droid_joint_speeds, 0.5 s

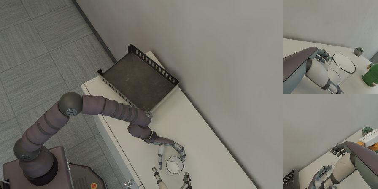R joints -20 1 -9 116 1 5 52, 629 -141 245, 38 77 -50, 87 -48 -7, 114, tips 15 -24 137, 21 109 141, 4 109 141, -13 110 136, -28 111 118. L joints -10 44 -4 87 94 29 -60, 692 -79 50, 3 -87 -49, -100 0 -6, 108, tips 15 19 139, 21 -103 141, 4 -104 141, -12 -104 136, -28 -107 120. Torso joints 531. Camera 434 -241 1260, 18 42 -89, 94 -34 3

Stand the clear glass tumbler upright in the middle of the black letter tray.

[0.00, 0.00, 0.00, 0.00, 0.00, 0.00, 0.00, 0.00, 0.000, 0.000, 0.000, 0.000, 0.000, 0.000, 0.000, 0.000, 0.000, 0.000, 0.000, 0.000, 0.000, 0.000, 0.000, -0.02, 0.02, 0.02, -0.02, 0.03, -0.03, -0.02, 0.06, 0.000, 0.000, 0.000, 0.000, 0.000, 0.000, 0.000, 0.000, 0.000, 0.000, 0.000, 0.000, 0.000, 0.000, 0.000, 0.000]
